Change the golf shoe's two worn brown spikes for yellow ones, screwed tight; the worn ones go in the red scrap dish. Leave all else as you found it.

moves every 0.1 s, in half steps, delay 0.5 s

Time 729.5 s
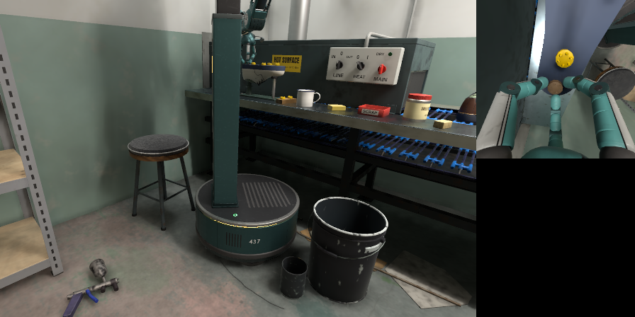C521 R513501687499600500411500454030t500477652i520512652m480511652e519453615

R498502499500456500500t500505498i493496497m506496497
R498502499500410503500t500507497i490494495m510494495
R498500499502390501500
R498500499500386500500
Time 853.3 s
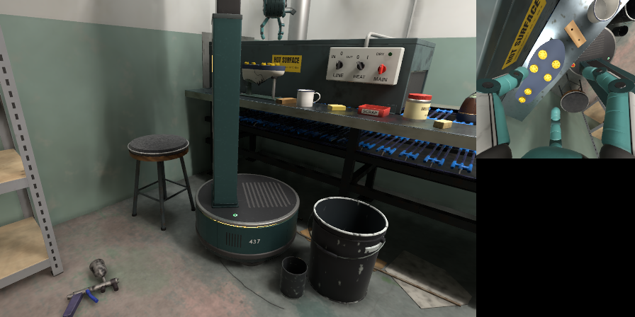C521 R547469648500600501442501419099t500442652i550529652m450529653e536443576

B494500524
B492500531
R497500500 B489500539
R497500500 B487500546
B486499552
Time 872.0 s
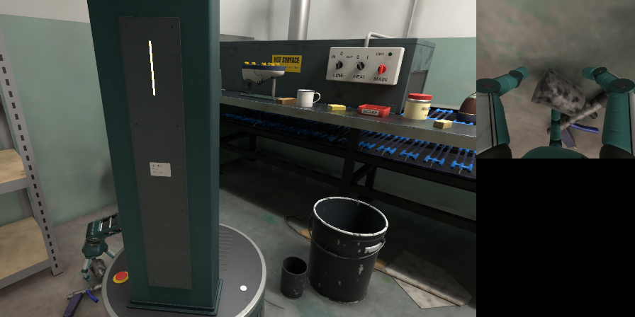C521 R354715483500600500570500429099t500442652i550529652m450529653e420620461

Rt500512500i490494500m511494500
Rt500502499i497498499m504498499
Rt500511496i486492495m517490494
Rt500521491i473485487m529483486
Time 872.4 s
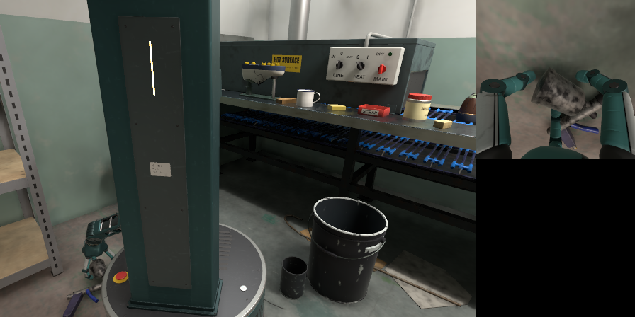C521 R354715483500600500570500429074t500455652i539522652m460523653e420620461

Rt500526489i468482483m534480482
Rt500524491m533481483
hold
hold
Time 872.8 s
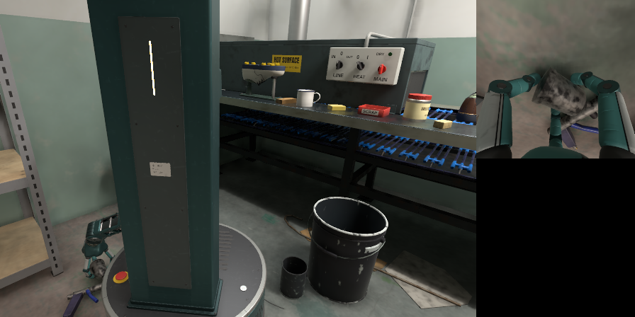C521 R354715483500600500570500429060t500463652i532518652m466520653e420620461

hold
hold
R500496500
hold
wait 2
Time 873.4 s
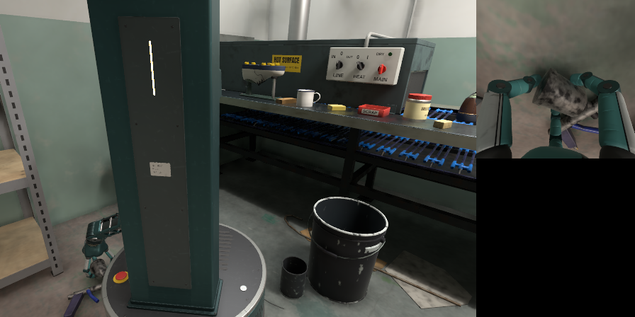C521 R355716483500600500570500429055t500466651i531518651m467519652e420620461

R500484500
R500470503
R507464515
R517464530500502500500
R530474547497506500500
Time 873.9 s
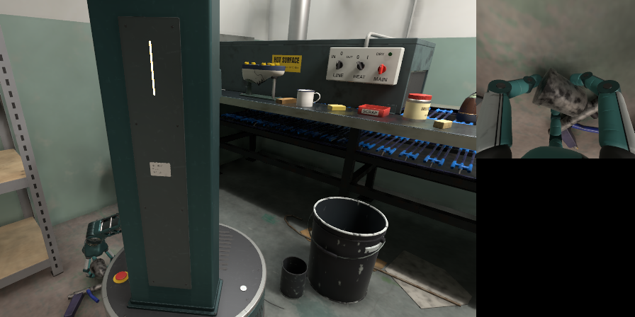C521 R355715483500600500570500429055t500466651i531518651m467519652e420620461

R538488560497512500500
R545496573498516499500
R553498579498520499500t500522492i468483484m534482484
R559498581498522499500i468483484m534482484
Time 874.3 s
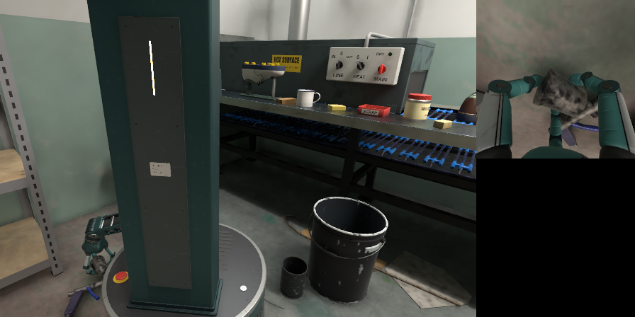C521 R355711484500600501570500429055t500466651i531518651m467519652e425623460

R567498581500524500500i468483484m534482483
R572498581500528500500i468483484m534482483
R577498577498530499500i468483484m534482483
R578498573498530499500i468483484m534483483
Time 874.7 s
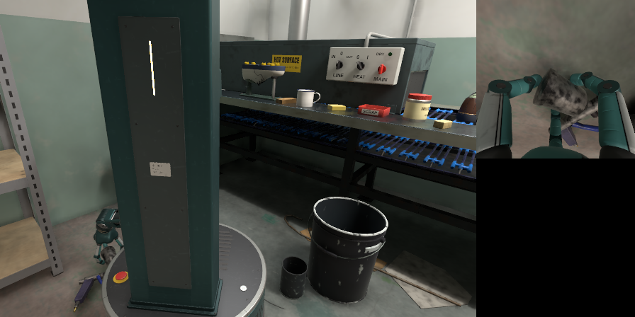C521 R362708494500600500566500425055t500466651i531518651m467519652e433626463

R582498568500530500500i468483484m534483483
R588498563500532500500i468483484m534483483
R589496561500532500500i468483484m534483483
R591498555497532500500i468484484m534483483
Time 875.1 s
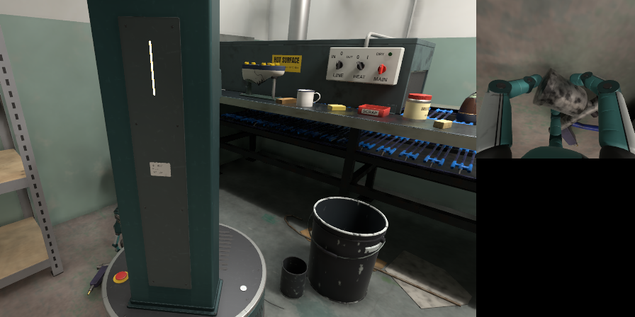C521 R377708514500600501550501413055t500466651i531518651m468519652e440628467

R594498552497532500500i467484484m534483483
R596498546498532499500i467484484m534483483
R599496541500534500500i467484484m534483483
R601498535500532500500i467484484m534483483
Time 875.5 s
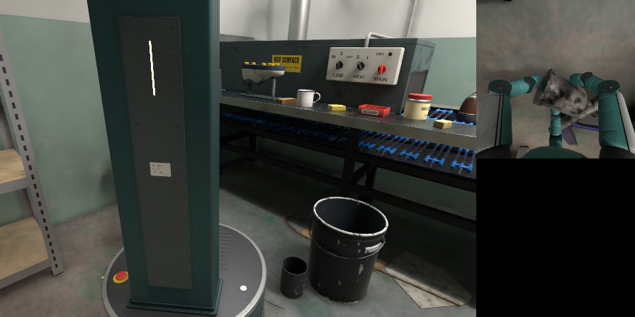C521 R393708527500600501531500405055t500466651i531518651m468519652e446629469

R603498532500532500500i467484484m534483483
R604498527498532499500i467484484m534483483
R605496520498530499500i467484484m535483483
R607498514498528499500i467484484m535484483
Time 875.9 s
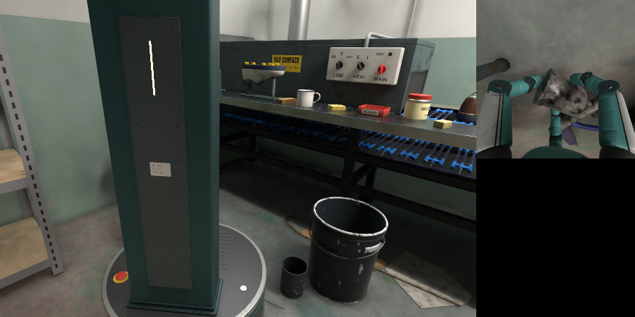C521 R415708540500600500505500400055t500466651i531518651m468519652e452630470

R607498510500528500500i467484484m535484483
R607496507500526500500i467484483m535484482
R604496500500524500500i467484483m535484482
R596498494499520502500i467484484m535484482
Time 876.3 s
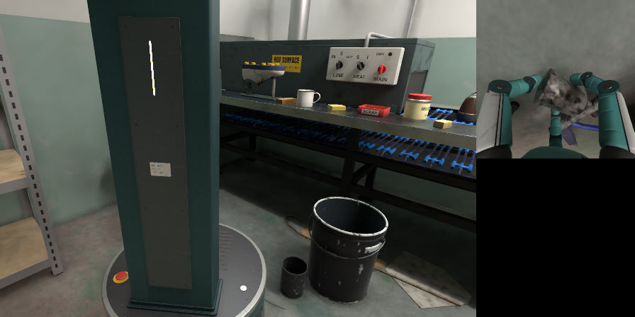C521 R435708546500600501483500401055t500466651i531518651m468519652e457630471

R589498491499518502500t500521492i467484484m535484482
R578502493500514500500i467485483m535484482
R565508493498510499500i467485483m535484482
R544518495i467485483m535484482
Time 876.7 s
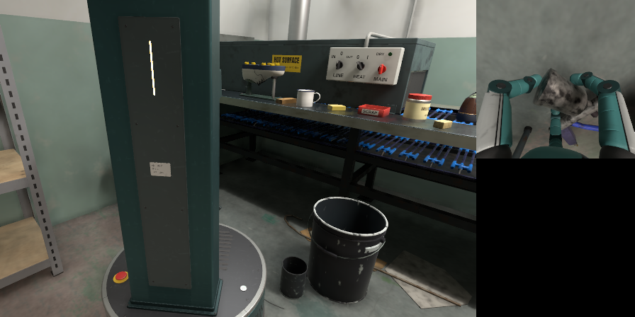C521 R461708549500600500461500408055t500466651i531518651m468519652e462631470

R527526497i467485483m535484482
R511528498i467485484m535484482
R503524500t500516494i474488489m527488488
Rt500506499i491496498m510496498
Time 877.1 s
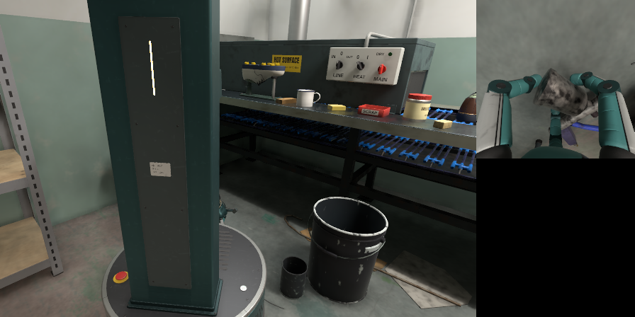C521 R480708547500600501449500414055t500466651i531518651m468519652e465631469

R500502500t500499500i500500501m499500500
Rt500499500i501500500m499501500
Rt500499500i501500500m499501500
Rt500499500i501501499m499501500
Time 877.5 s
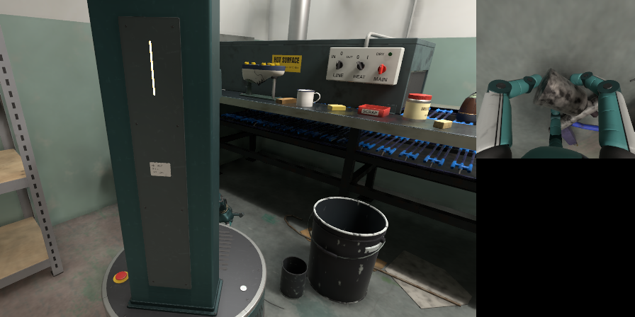C521 R487714546501600500447500415055t500466651i531518651m468519652e467630472

Rt500494500i505503499m496502500
Rt500487501i511506500m490506500
Rt500485501i513507501m489507500
hold
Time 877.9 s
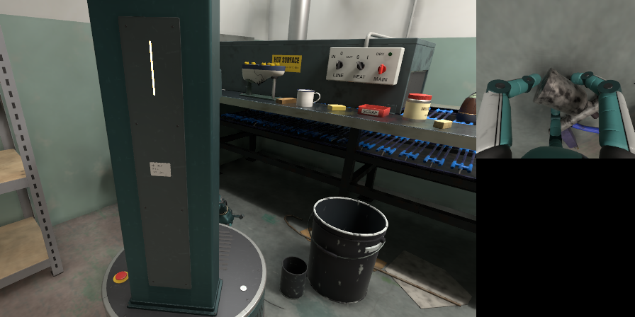C521 R487715546500600500447500415061t500463651i533519652m465520652e467630473

Rt500495500
Rt500498500i501501500
hold
hold
hold
